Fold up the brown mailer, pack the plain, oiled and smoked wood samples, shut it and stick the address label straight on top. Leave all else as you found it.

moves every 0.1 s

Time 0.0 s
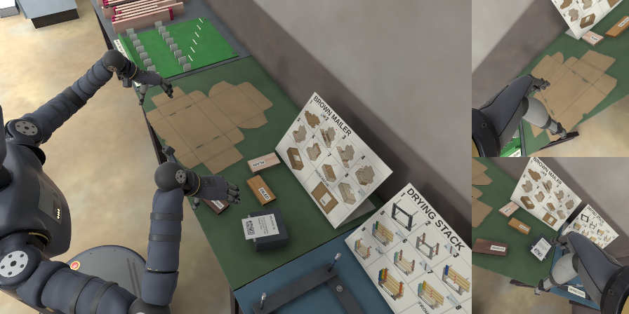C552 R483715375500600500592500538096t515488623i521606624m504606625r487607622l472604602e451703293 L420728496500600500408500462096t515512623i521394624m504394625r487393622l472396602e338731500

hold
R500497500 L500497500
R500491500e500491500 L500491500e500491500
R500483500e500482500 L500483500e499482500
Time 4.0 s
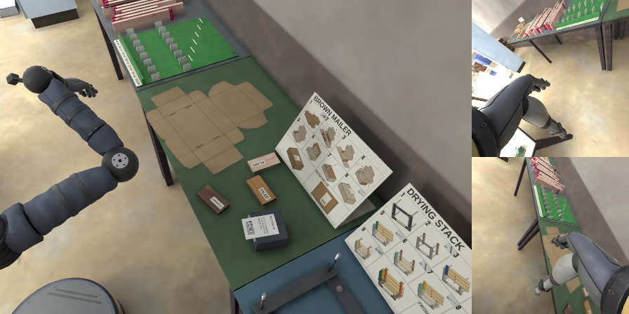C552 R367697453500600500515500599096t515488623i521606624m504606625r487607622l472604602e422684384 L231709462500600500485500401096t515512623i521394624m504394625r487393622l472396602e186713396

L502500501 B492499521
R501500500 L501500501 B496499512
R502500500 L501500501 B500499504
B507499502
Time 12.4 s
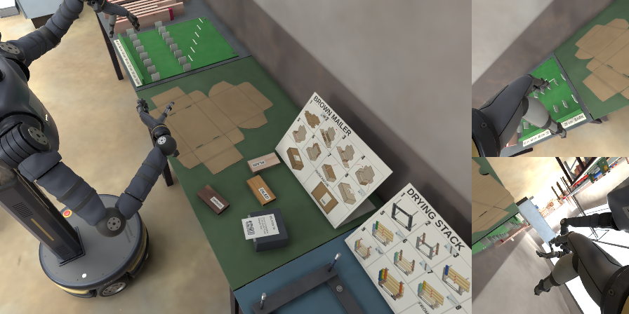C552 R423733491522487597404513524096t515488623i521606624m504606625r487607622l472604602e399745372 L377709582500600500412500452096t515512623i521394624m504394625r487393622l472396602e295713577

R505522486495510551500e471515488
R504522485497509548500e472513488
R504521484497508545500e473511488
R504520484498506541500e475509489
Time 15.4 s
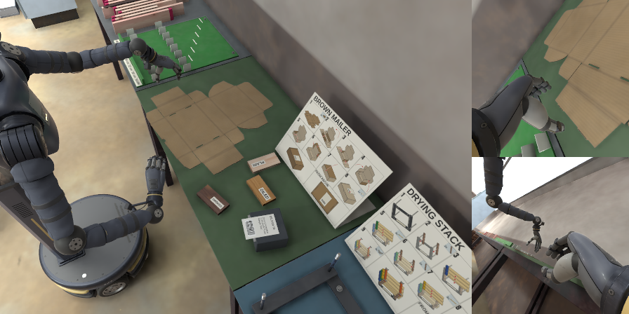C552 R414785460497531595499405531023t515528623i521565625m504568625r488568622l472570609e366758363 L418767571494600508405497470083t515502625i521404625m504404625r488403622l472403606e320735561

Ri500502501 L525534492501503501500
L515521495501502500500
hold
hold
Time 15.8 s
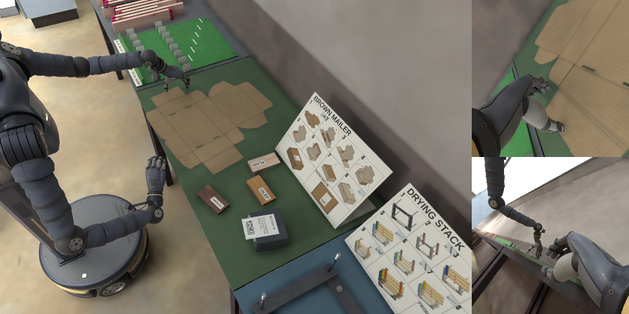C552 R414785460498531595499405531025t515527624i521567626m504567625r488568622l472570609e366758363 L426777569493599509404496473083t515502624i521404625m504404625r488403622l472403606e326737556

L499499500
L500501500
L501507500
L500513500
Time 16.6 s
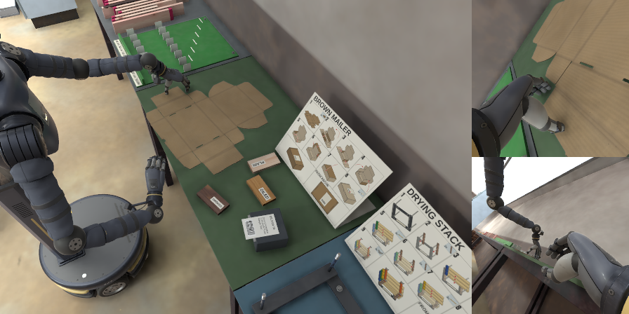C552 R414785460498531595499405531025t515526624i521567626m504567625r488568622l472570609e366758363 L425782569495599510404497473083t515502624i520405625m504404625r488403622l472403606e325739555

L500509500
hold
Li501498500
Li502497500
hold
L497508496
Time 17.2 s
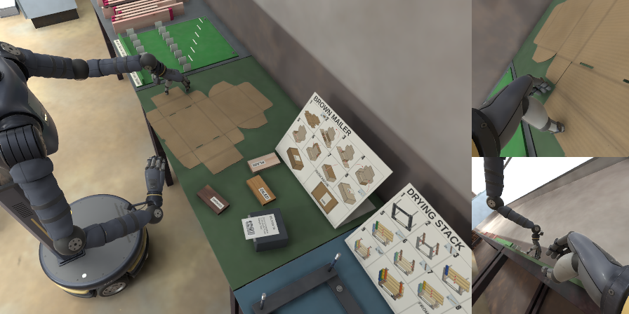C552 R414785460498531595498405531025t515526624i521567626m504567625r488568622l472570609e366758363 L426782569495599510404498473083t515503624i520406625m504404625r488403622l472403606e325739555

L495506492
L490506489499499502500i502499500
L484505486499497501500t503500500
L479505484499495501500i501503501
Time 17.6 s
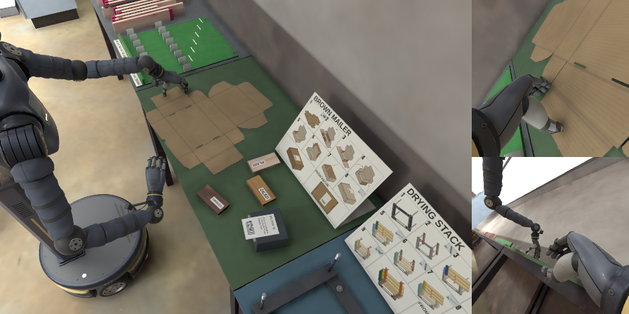C552 R414785460498531595499405531025t515526624i521567626m504567625r488568622l472570609e366758363 L422782565495599509404498471085t513502624i522400625m504403625r488403622l472403606e322741555

L477505484500494501500t504501500
L476505485500494501500i500505501m500501500
L475505484499495501500i500506501
L475505484499495501500t504502500i500507501e482506501
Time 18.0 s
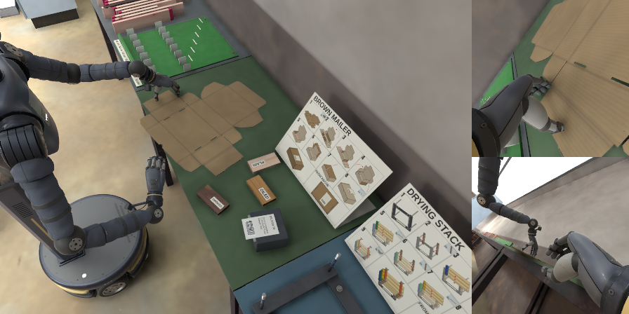C552 R414785460498531595499405531025t515526624i521567626m504567625r488568622l472570609e366758363 L414782559494599509407497463085t514502624i522400625m504404625r488403622l472403606e314745554

L475505484500494502500i500507501e483505500
L476505484500494502500i500508501
L476505484500494501500i499508501
L475505484499494501500i499509501
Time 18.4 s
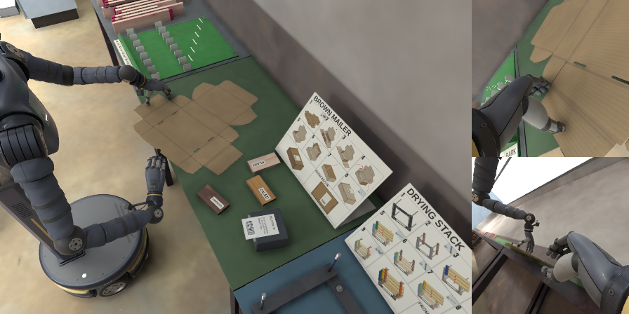C552 R414785460498531595499405531025t515526624i521567626m504567625r488568622l472570609e366758363 L403782551493599508411498454085t517503624i521402625m504404625r488403622l472403606e307747554

L476505485499495502500t500500501
L485505491500497502500
L493505497t499499500i500508501
Lt498500499i501508501
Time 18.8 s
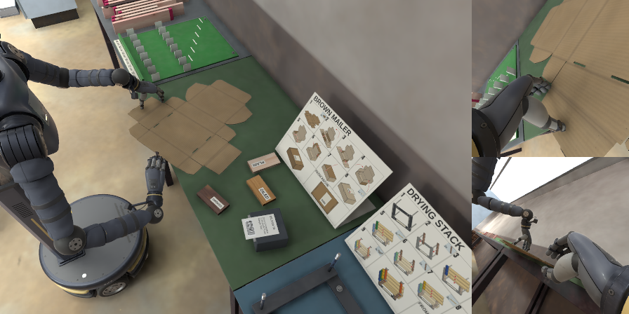C552 R414785460498531595499405531025t515526624i521567626m504567625r488568622l472570609e366758363 L398782547492599508413497450084t517502625i520403625m504404625r488403622l472403606e303749553

L497505499t498498500i500506501m500501500
R501500503 Lt499492501m500503500
R505500513500499500500 Lt499492501
R508500523500498500500t500504500i500495500m500496500r500496500l500496500 Lt499495500i501505501m500501500
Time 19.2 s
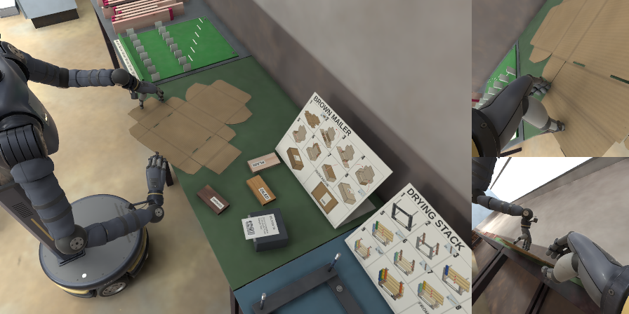C552 R415785462497531595498405531025t515526624i521567626m504567625r488568622l472570609e367758365 L397782547492599508413497450082t516501625i520402625m504406625r488403622l472403606e303749552

R509500527500498500500t500505500i500494500m500495500r500495500l500495500 Lt499497500
R508500525500498500500t500505500i500494500m500495500r500495500l500495500 Lt499498500i501505501m500499500
R504500519t500504500i500494500m500495500r500495500l500494500 Lt499499500i501504501
R502500513t500504500i500494500m500495500r500495500l500494500 Lm500498500
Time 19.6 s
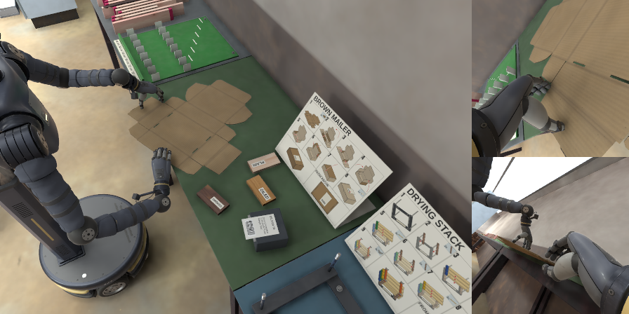C552 R418785473494531595497405530013t515532624i521560626m504561625r488562622l472563609e372761373 L397782547492599507413497450082t516501625i520401624m504406625r488403622l472403606e303749552

R501500508t500504500i500493499m500495500r500495500l500494500 L498502500t499500500
R500500504t500504500i500493499m500495500r500495500l500494500 L498499500
R500500502t500504500i500498500m500495500r500494500l500494500 L498493500i500504501
Rt500504500m500495500r500494500 L498489500499501500500t500496500i500507501m500505500r500504500l500502501
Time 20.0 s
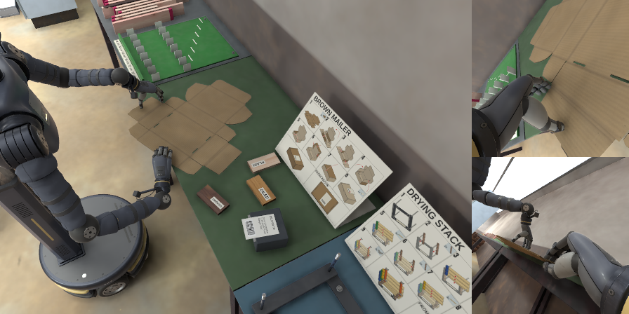C552 R418785475494531595498405530003t515537624i521554626m504555626r488555622l472555609e373761375 L397781547491599507413496450082t515501625i521404625m504405625r488403622l472403606e303748553

Rt500505500m500499500l501498500 L497487501496505496500t500489500i500513500m500513500r500512500l500509503
Rt500508497i500494498m500497498r500494500l501496500 L496488503493510493500t500489500i500512500r500512500l500510503
Rt503524489i499485494m500492496r501496498 L494490503492512491500t500489500i500511500m500512500r500512500l500510502
R499501500t505538478i498477488m501488493r501492496 L492493503492513489500t500490500i500512500m500512500r500512500l500513500
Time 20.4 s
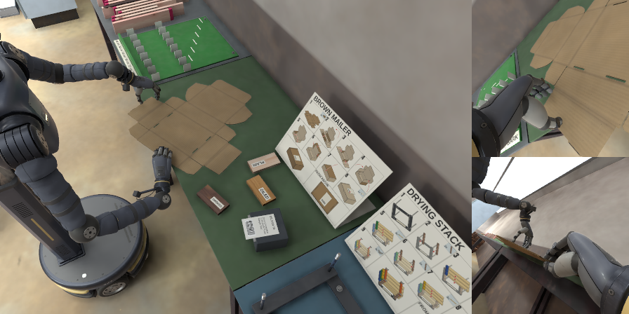C552 R418785475494530595497405530000t515539624i522553626m504554625r487552623l472551610e373761375 L395776547501600499408501462056t515489625i521418625m504418625r488417622l472414609e296745557

R496501497t506541475i497476487m501487493r501492496 L491495504492513488500t500490500i500512500m500512500r500512500l500511500
R492501494i497475487r501493497l500499500 L490496504492512488500t500491500i500511500m500510500r500511500l500510500
R488501491r502493497 L489497503492511487500t500491500i500505500m500505500r500505500l500505500
R484502488499499501500r502493497 L488498503493510486500t500497499i500503499m500501500r500504500l500505500
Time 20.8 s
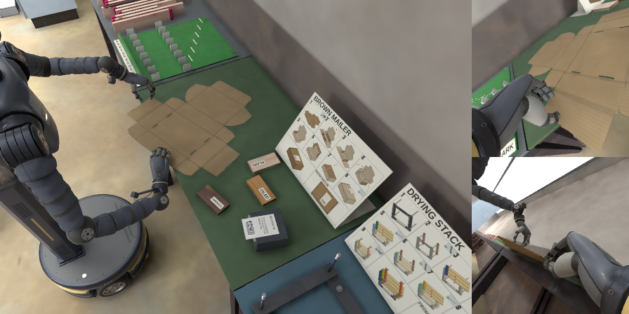C552 R415784473494530595497405530000t515540624i521553626m502553625r487551622l473549610e370761372 L392774548518597486403515479031t515477625i521431626m504431625r488430622l472427610e280739561

R481502486 L487499503494510485500t501483496i500511498m500506499
R480503485 L486500502495510485500t500496499i500502500m500501500
R482503486 L488500501496507486500t501485496i500507498m500504499
R485503488 L490501499497505488500t499506502i500495501m500498501
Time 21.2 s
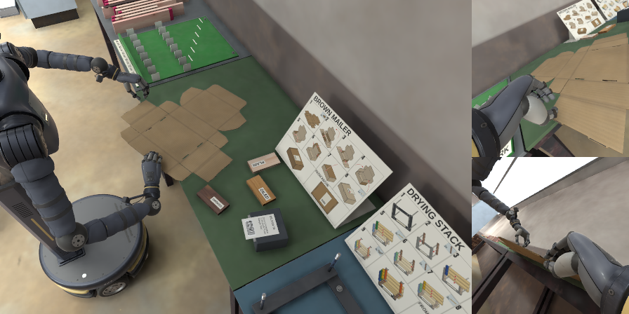C552 R407784468494530595497404529000t515540624i521553626m502553625r488551622l473549610e365759366 L387773549537590475407535490016t516467622i521437624m504434625r488432622l472430609e268729565

R487502490499499501500 L491502498498505489500
R488502491 L492502499499504491500e492489503
R489502492 L494502500500503492500e490510490
R490502492498499500500 L495502497499504492500e487526478
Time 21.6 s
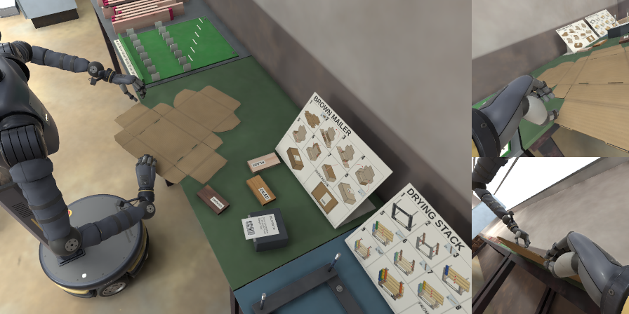C552 R403784464493529595497404529000t515540624i521553626m502553625r487551622l473549610e361758362 L384774548546584472412547495025t514473624i521433625m504433626r488432622l472430609e263725565

R491502492 L494502497499504492500e487532471
R488502490499499501500 L493503496500505490500e488539462
R483502487 L491505494501507486500e491545451
R480502485499499501500 L489506491501508483500e497543449
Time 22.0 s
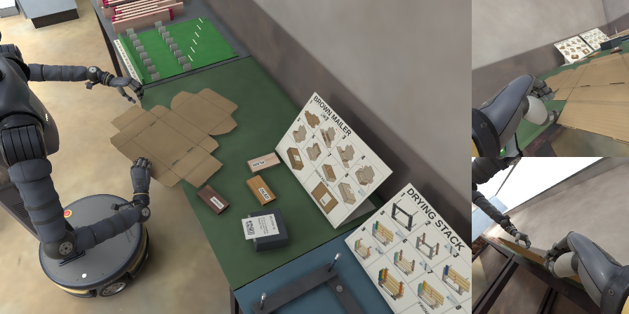C552 R398784461493530595497405530000t515540624i521553626m502553625r488551622l473549610e358756358 L381775547556576468419559500025t514473624i521433625m504433626r488432622l472430609e258742548

R479501484 L489507490500508483500
R479501484 L490508490500509483500
R479501485499498501500 L490509490501510483500
R479501485 L490510491501510484500
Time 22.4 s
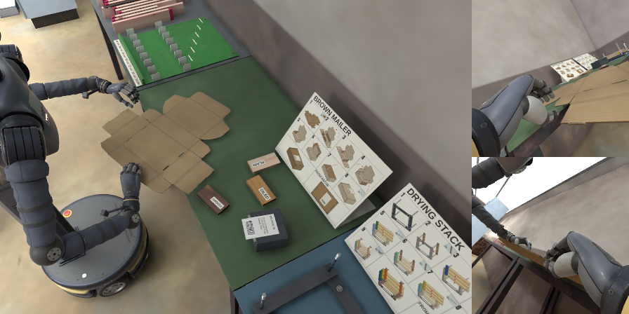C552 R388785453491530595497405530000t515540624i521552626m502552625r488551622l473549610e352753352 L376778542571557459441580511025t514473624i521433625m504433626r488432622l472430609e262755531

R480501485 L490510492501510485500
R485500489499499500500 L489510494501510485500
R493500495 L487512495501511485500
L490509497501509488500
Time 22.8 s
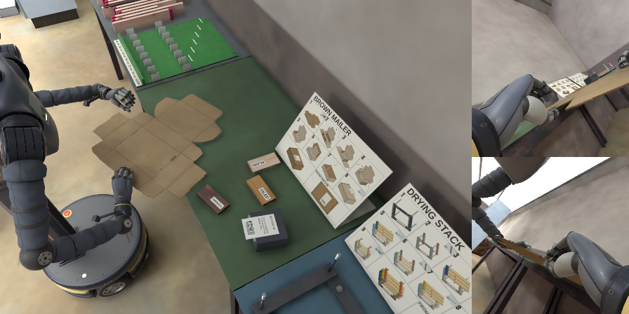C552 R382785448491530595496405530000t515540624i521553626m502552625r488550622l473549610e349750348 L371782538575541448465591520025t514473624i521433625m504433626r488432622l472430609e269759528

L496504499
L499501499500501499500
hold
L500500500
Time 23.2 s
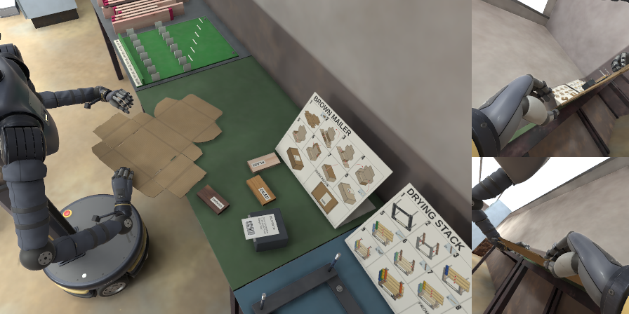C552 R382785448490530595496405530000t515540624i521552626m502552625r488550622l473549610e349750348 L370782538576537446470593522025t514473624i521433625m504433626r488432622l472430609e271760528

L507501497500501501500
L518503491500502500500
L526505487500503500500t501494500i500505500m500506500r500505500l500506500e520504503
Rt505540476i498474486m503488494 L528505485500504500500
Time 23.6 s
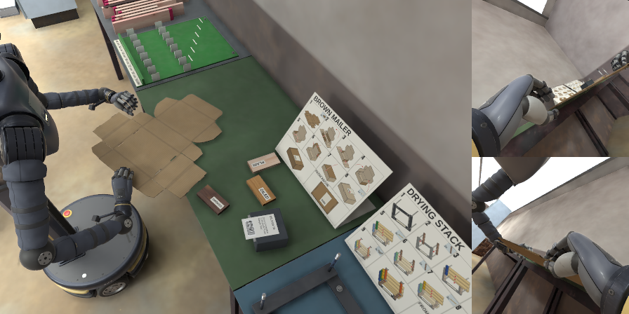C552 R382785448490530595496405530000t515540624i521552626m502552625r488550622l473549610e349750348 L377784534574537444471593522023t515472624i521434625m504434626r488433622l472432610e277761528

L523503487i500505500m500506500r500505500l501506500
L517501488t500495500i500505500m500506500r500505500l501506500
Rm500490494 L510500492i500505500m500506500r500505500l500506500
Lt500496500i500505500m500506500r500505500l500506500
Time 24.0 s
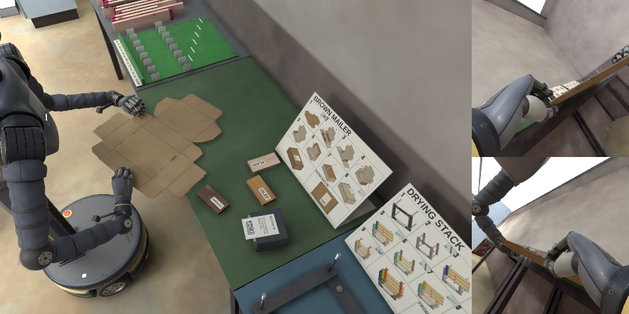C552 R382785448490530595496405530000t516540624i520552625m505552625r488550622l473549610e349750348 L385785529573537442471593523008t515465625i521441626m504443626r488440622l472440610e283763527

Lt500495500i500506500m500506500r500505500l500506500
L500500500t500495500i500506500m500505500r500505500l500505500
Lt500500499i500506500m500501499r500505500
Lt501483493i499508496m501506496r500507500l500504499
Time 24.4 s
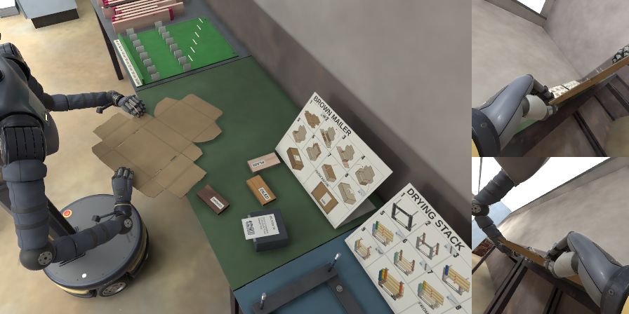C552 R382785448490530595496405530000t516540624i520552625m504552625r488550622l473549610e349750348 L385784529573537442471593523002t515464625i521446626m504446627r488447622l472447610e283763527

Lt504467483i499515491m501511494
Lt506457474i498521487m501513493r501507497
Li498521489m501513493r502509496
Li497520490
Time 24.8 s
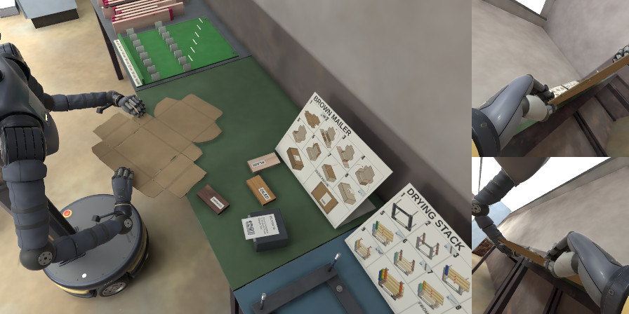C552 R382785448490530595496405530000t516540624i520552625m504552625r488550622l473549610e349750348 L385784529573536442472593523000t515460623i522448624m504447625r487448622l472449609e283763527

Lt506460476
L500502500500501502500i498521489r501509496
Lr501509495
hold
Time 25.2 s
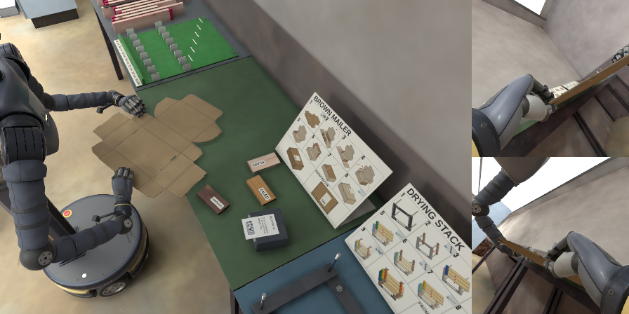C552 R382785448490530595496405530000t516540624i520552625m504552625r488550622l473549610e349750348 L385784529573536442472593523000t516460623i521447625m505447625r487448623l472450609e284763527

L500502500500500502500
L500501500501500503500
L500497500504499507500
R501501502500499501500 L500493500509499513500
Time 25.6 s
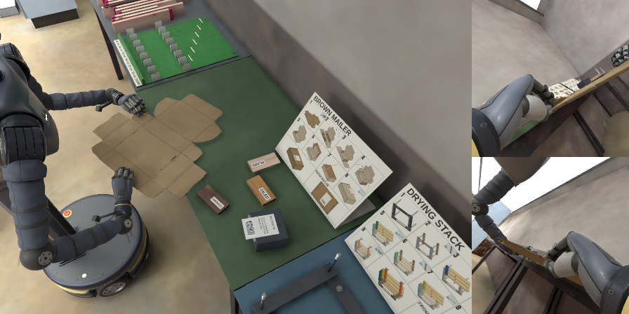C552 R382785448490530595496405530000t516540624i520552625m504552625r488550622l473549610e349750348 L385783529572540443469591526000t515460623i521447625m505447625r487448622l472450609e282762528

R501500503 L500491500511499516500
R502500504499498500500t504540476m500491496 L499491501512498517500
L499491501512498517500e481480528
R501501504 L500491500512499517500e486477533
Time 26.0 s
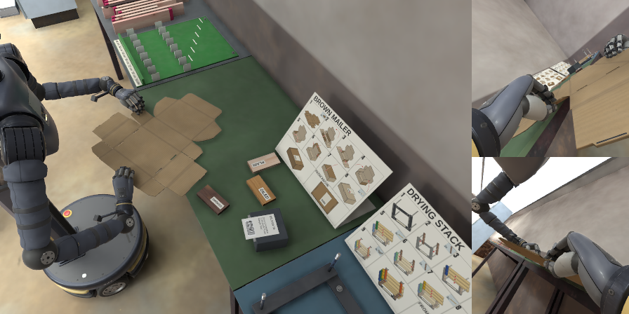C552 R382785449488530595496405530000t515540624i520552625m503552625r488550622l473549610e350750349 L385779529559567455447574542000t515460623i521447625m505446625r487448622l472450609e273756537

R501501504m501490495 L502491500511499517500e493475535
R501500505 L504492500511500517500
R501500506 L508493500511501518500r503510495
R501500506499501501500 L511494500510502518500
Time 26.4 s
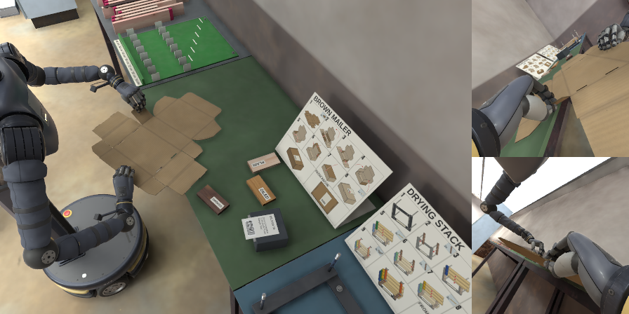C552 R382785450488530595495405530000t515540624i520552625m503552625r488550622l473549610e350751350 L386775529543584466434555552000t516460623i521447625m505447625r487448622l472450609e274746552

R501501506499502501500 L513495500510502518500
R500501506499502500500 L513496499510502518500i498520489r501508496
R500501506499502500500 L514496499510502518500
R501501507499502500500 L515497499510502519500
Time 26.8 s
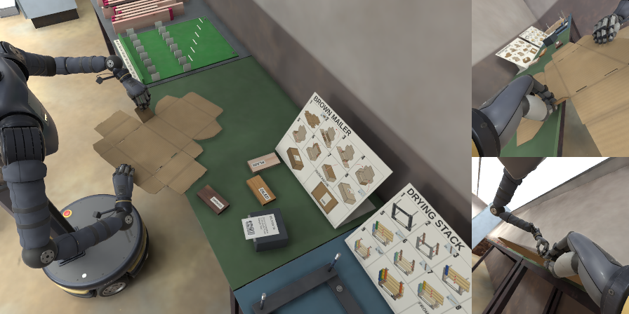C552 R382785453492530595496405530000t515540624i520552625m503552625r488550622l473549610e349752350 L392772529517596480426526562000t516460623i521448624m505447625r488449621l472450609e287739562

R501500509499503501500 L518497498511503518500
R501500511500504501500e490505506 L521497497513503516500
R501501512500505500500e488506508 L523497496513503515500
R501501513499505500500 L523497494513503514500
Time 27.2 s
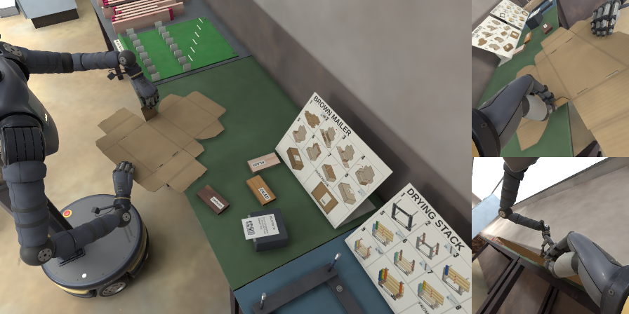C552 R383785456497530595498405530000t515540624i520552625m503552625r488550622l473549610e345754353 L399770528497600496426501568000t516460623i521448624m505448625r488449621l472450609e309736563

R500500515499507501500 L521496492513504507500
R500500517499508501500 L517495491511505496500
R500500518499509500500 L511495491510506489500
R500500517500508500500 L506496492509507486500t506463477r501508496
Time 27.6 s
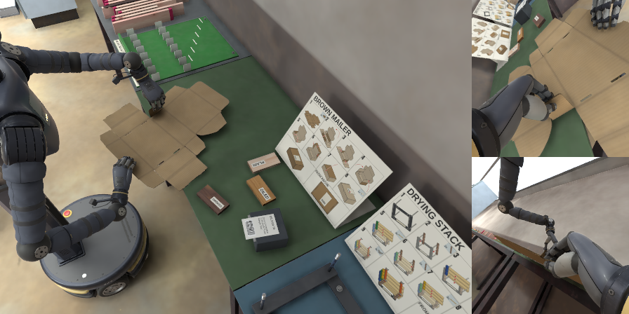C552 R383785463507531595502405530000t515540624i520552625m503552625r488551622l473549610e340756357 L407768526499599515432489572000t516458623i521447625m505447625r488448621l472450609e319734562

R501500516500508500500 L503498493509507485500
R503500516499508500500 L501500493509507485500
R503499517499508500500 L499503493508507484500t505464479i498523488r501509495
R504498518500509500500 L499507493507507484500
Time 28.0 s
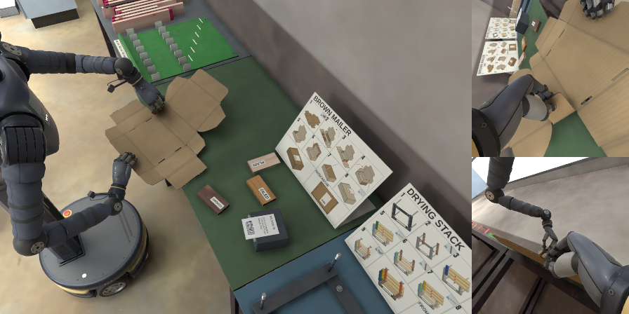C552 R384785469519531593506405530000t515540624i520552625m503552625r488550622l473549610e334758362 L409767525527592530438493578000t516458622i521446625m505447625r488448621l472450609e314736562

R505498520500510500500 L500511492507506485500
R507500522500511500500 L502516492507504485500
R507501520500510500500 L504520490505498486500
R506503516499508501500t507541474i499476487m502489493 L505521488503491489500
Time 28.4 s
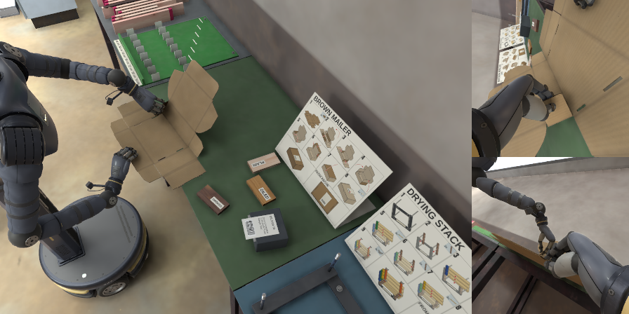C552 R384784475530529591509404528000t515540624i520552625m503552625r488551622l473549610e326759370 L411770523546580539439496579000t514458622i521445625m505447625r487448621l472450609e307741560

R503503513498507501500e491502511 L505518488498489495500t507463477r501504498
R499503509498507501500e490499507 L506516488493492502500
R496503508499506501500e489498507 L506515488490495508500
R495503507499506501500e489498506 L505515488488498511500
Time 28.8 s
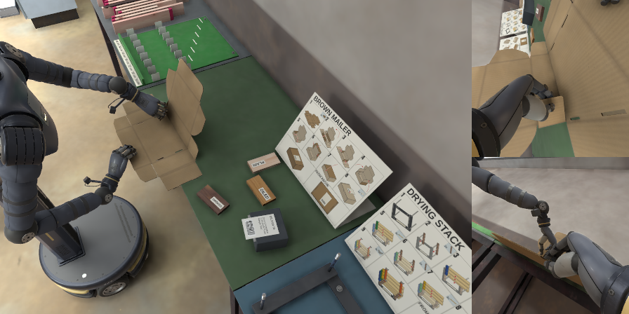C552 R383784478539529587512404527000t515540624i520552625m504553625r488551622l473549610e322759373 L414774520539582541428500569000t511457622i522443626m505447625r488448620l472449609e309747553

R497503504 L503518490489501509500
L501522492l501501500
R501503502499501501500 L500522494
R502503501t506540475m501488494
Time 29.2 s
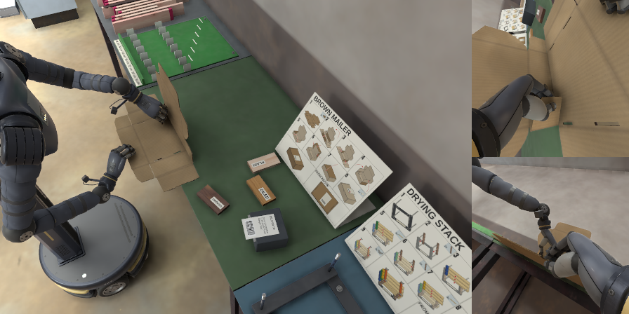C552 R382784479541529586512404527000t515540623i520552625m504553625r488551622l473549610e321759374 L414777518536586536427501569000t516457622i521442626m505449624r488452619l474451608e311748551

hold
L501512499498502503500
R502503501
hold
Rt505535480i499479489m501490494 L501515499498500503500t504468482i498524489m500508496r500500501l498499501
